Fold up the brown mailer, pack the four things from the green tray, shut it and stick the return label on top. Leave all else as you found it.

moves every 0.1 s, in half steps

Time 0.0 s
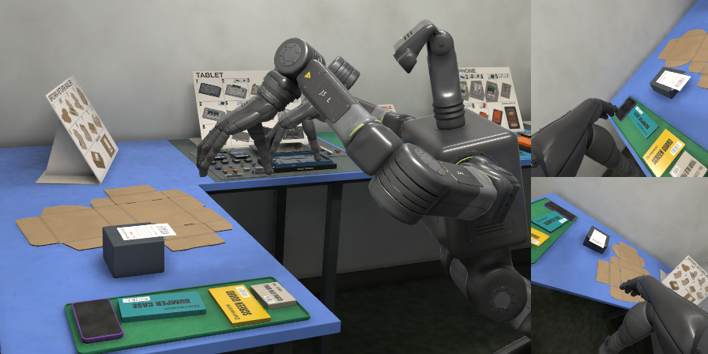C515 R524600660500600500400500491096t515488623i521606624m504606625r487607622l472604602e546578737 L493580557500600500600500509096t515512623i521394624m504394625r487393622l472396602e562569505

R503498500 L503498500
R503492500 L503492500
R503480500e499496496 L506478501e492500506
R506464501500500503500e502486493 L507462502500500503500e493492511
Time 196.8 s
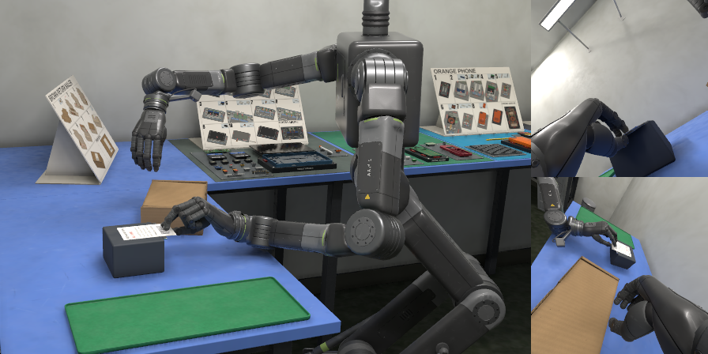C515 R437615687500600499493499400024t515527624i521566625m504566625r488567622l472569609e492571764 L455631614414534463531594514000t515463625i524448626m506447626r490459566l479461560e564620586

Lt500494497i499505498m500502498r500500499l500500499
Lt501489496i498508497m500505497r500500497l500500497
Lt501485495i498508497m500506497l501500497
Lt501486495r500500497
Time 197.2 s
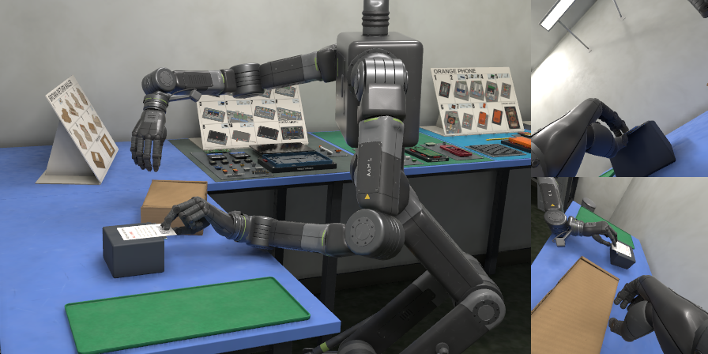C515 R437615687500600499493499400024t515527624i521566625m504566625r488567622l472569609e492571764 L455631614414534463531594514000t515461624i524449626m507448625r490459563l479461557e564620586

L507492502r500500497l501499497
L516480507i497508497
L533464514r500500497
L552448522i497509497r500500497l500500498
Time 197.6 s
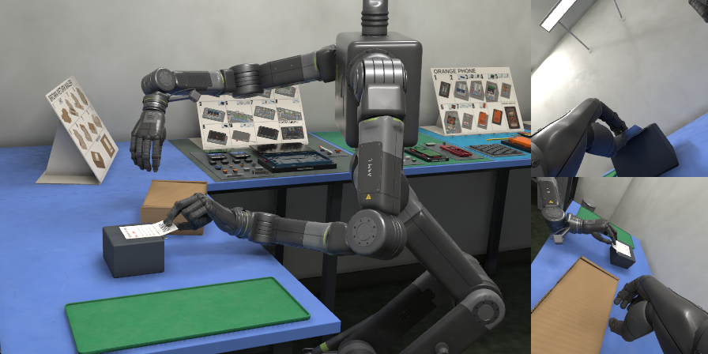C515 R436616687500600499493499400024t515527624i521566625m504566625r488567622l472569609e492571764 L458628616414535463532594514000t515460623i523449626m507448624r490460560l479460554e566620585

L559438524t501489496i498508497m499506497l500500498
L561434527
L553442542498504501500r499499498l500499498
L534458563498510501500e506506510
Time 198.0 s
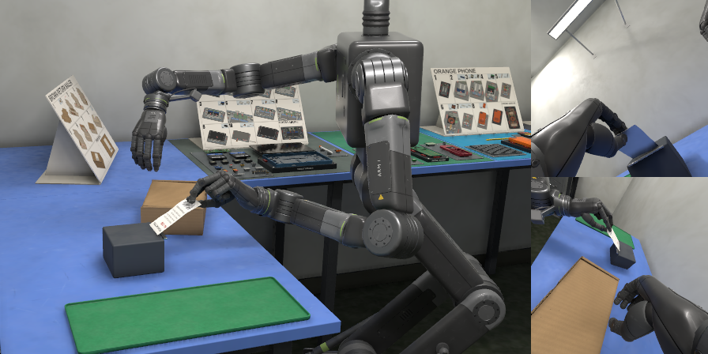C515 R437615687500600499493499400024t515527624i521566625m504566625r488567622l472569609e492571764 L469616621413534464532594513000t515460623i523450625m507448624r490459558l479460552e573619584

L511474582498518501500
L495486590501522502500
L487494594501524502500t502488496r500498499l500499499
L486496595500522500500
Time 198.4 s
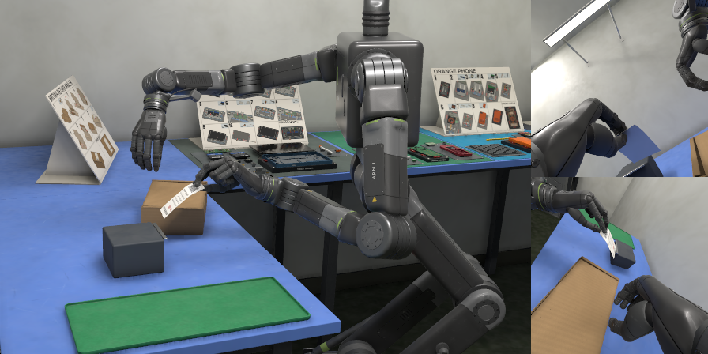C515 R437615687500600499493499400024t515527624i521566625m504566625r488567622l472569609e492571764 L469613639409534476533594509000t515460623i523450625m507448624r490458557l478459551e570623590

L486494595500524500500
L486494595500524500500
L486496592500522500500
L484498594500520500500
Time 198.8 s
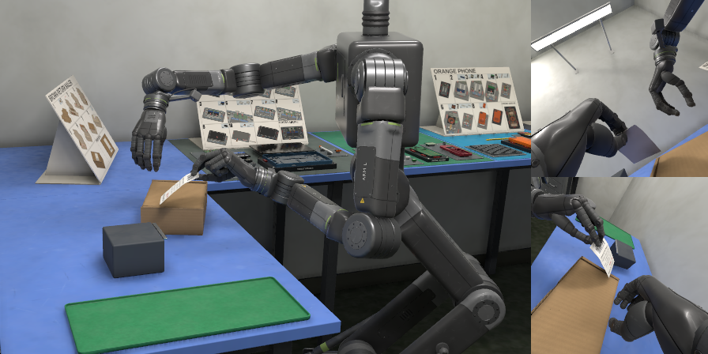C515 R437615687500600499493499400024t515527624i521566625m504566625r488567622l472569609e492571764 L466612659407534489534594504000t515460624i523450625m507448624r490457556l478458550e564626599

L483500595500516500500e461512556
L481502596e461512569
L481502596e464512582
L481502596
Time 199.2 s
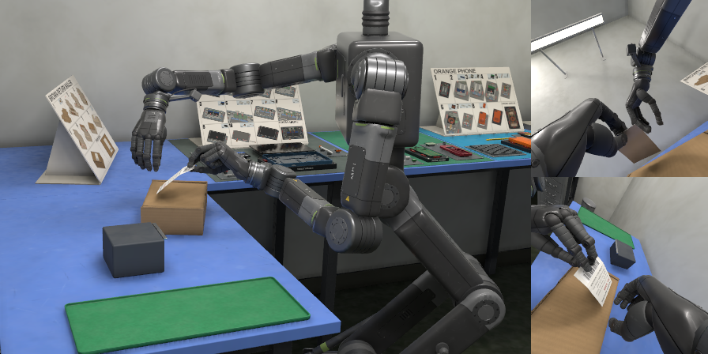C515 R437615687500600499493499400024t515527624i521566625m504566625r488567622l472569609e492571764 L462613678406534496534594502000t515460624i523450625m507448624r490457556l478458550e556629613

L486502574
L494498539
L499498508
hold
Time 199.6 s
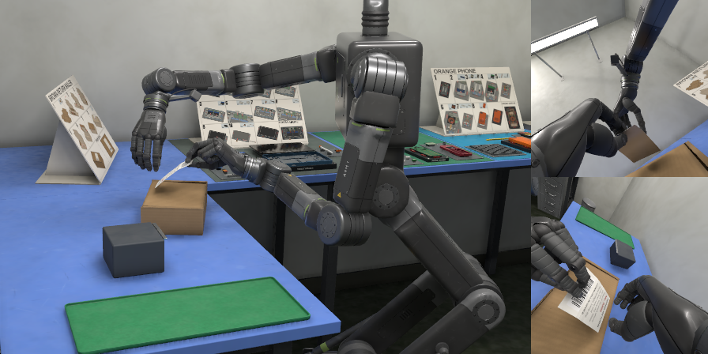C515 R437615687500600499493499400024t515527624i521566625m504566625r488567622l472569609e492571764 L459613689406534496534594501000t515460624i523450625m507448624r490457556l478458550e553629622

hold
hold
hold
hold
L502498496
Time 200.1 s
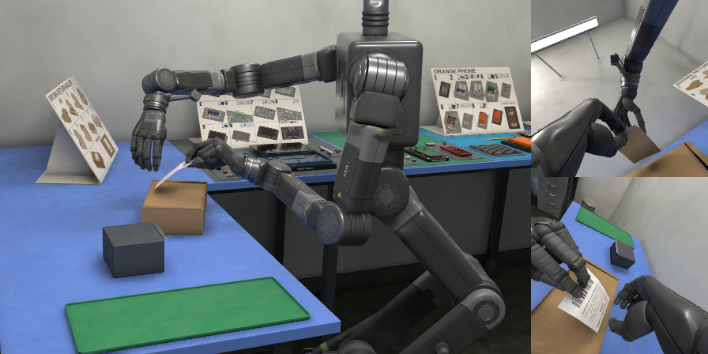C515 R437615687500600499493499400024t515527624i521566625m504566625r488567622l472569609e492571764 L459613688406534496534594501000t515460624i523450625m507448624r490457556l478458550e553629622

hold
hold
hold
L499526498
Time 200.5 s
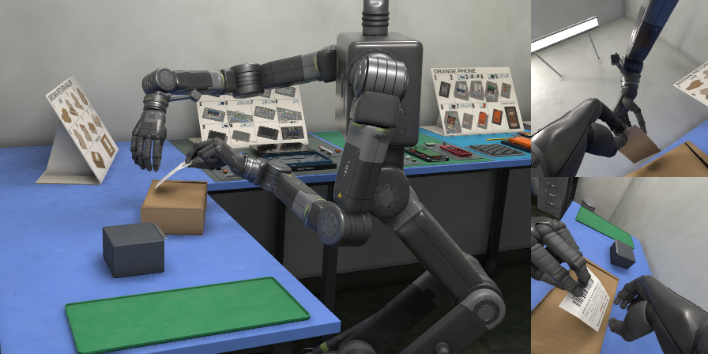C515 R437615687500600499493499400024t515527624i521566625m504566625r488567622l472569609e492571764 L459613688406534496534594502000t515460624i523450625m507448624r490457556l478458550e553629622

L499552498
L504560499
L513546500
L517536499
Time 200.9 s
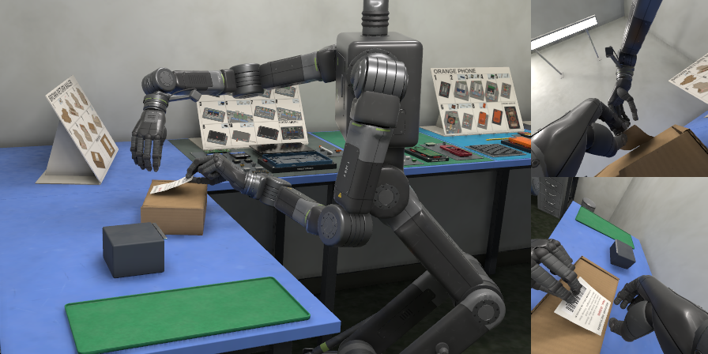C515 R437615687500600499493499400024t515527624i521566625m504566625r488567622l472569609e492571764 L460624688406534496534594501000t515460624i523450625m507448624r490457556l478458550e553629621

R504504499 L516530500
R513532500500498500500 L510518499
R521560501
R520566499 Lm499505498
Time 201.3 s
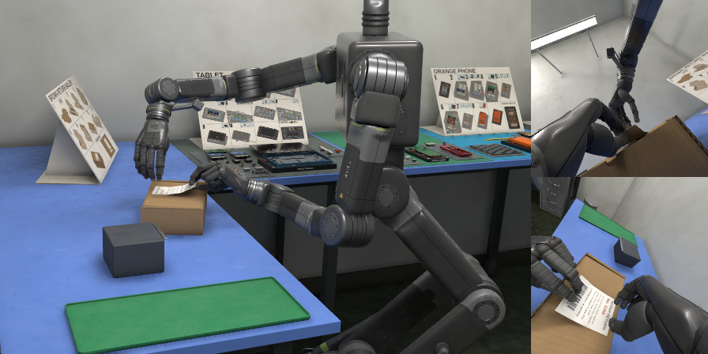C515 R439623687500600499493499400024t515527624i521566625m504566625r488567622l472569609e493574765 L462628688406534496534594501000t515460624i523450625m507448624r490457556l478458550e554629621

R513548500
R507534499
R509528498
R520518499e506504510
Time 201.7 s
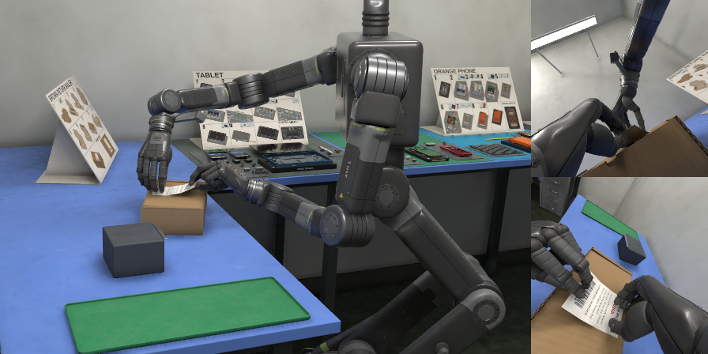C515 R440629687499600498493498400024t514526624i521566625m504566625r488567622l472569609e495578765 L462628688406534496534594501000t515460624i523450625m506449625r490457556l478458550e554629621

R535516502
R545518501
R545520501
R538526502t504499501
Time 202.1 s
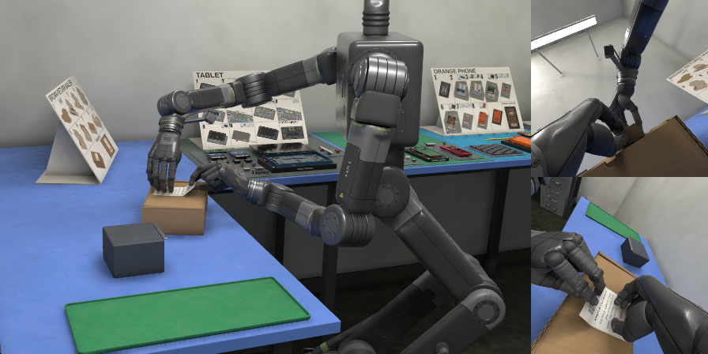C515 R447630687498600498493498400022t510529623i521565625m504566625r488567622l472569609e497578769 L462628688406534496534594501000t515460624i523450626m506449625r490457556l478458550e554629621

R530530501t506499501
R521532501502498496500t508497502i501502501
Rt510497502
Rt511496503
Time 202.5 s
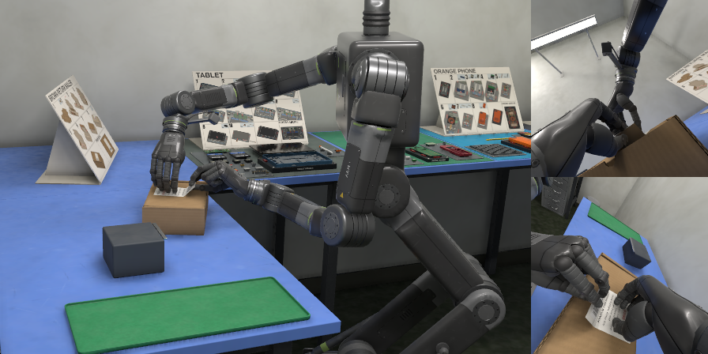C515 R448630687498600498494498400021t509530623i521565625m504566625r488567622l472569609e498579771 L462628688406534496534594501000t515461624i523450626m506449625r490457556l478458550e554629621

Rt512495502
Rt513495502
Rt514494502 L502494499t501493498i499504499m500502499
Rt515494502i500503501 L502492499t500499500i500501500m500501500
Rt516493502 L502490499t500501500i500499500m500499500
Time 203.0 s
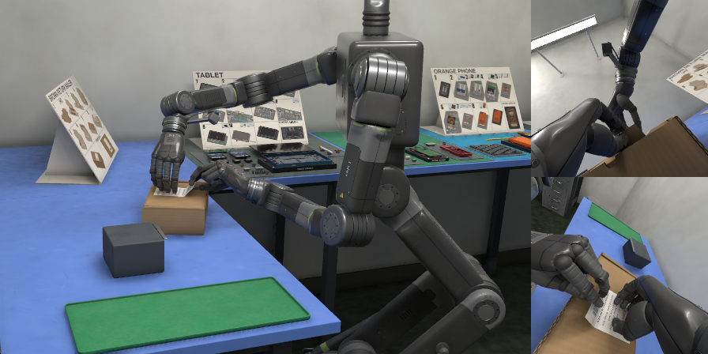C515 R448630687498600499494499400021t510530624i521565625m504566625r488567622l472569609e498579771 L462627688406534496534594502000t515462624i524449626m506449625r490457556l478458550e554629621

Rt517493502 L503492500t500501500i500498500m500498500
Rt517493501 L504492499t500497499i500499500m500499500
R513532503t517493501 L504492499t500497499i501494502m500499500
Rt515493501i500504500 L503492497t500499498i500497499m500496500
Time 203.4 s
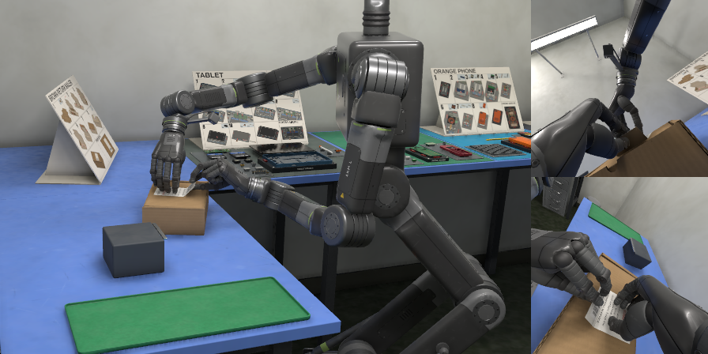C515 R449630687498600499494498400023t520528624i521565625m504566625r488567622l472569609e498579771 L462626688406534496534594501003t515467625i523451625m506448625r490457556l478458550e554629621

Rt509494501 L504492499t500505498i500482499m500489500r500502504l500502504
Rt507493501 L507490499t500498498i500492499m500495500
Rt502495501i500501500 L510488499t499502498i501488500m500492500r500501503l500501502
Rt497504500i500496500m500499500 L513488500t499498498i501496501r500500502l501501504
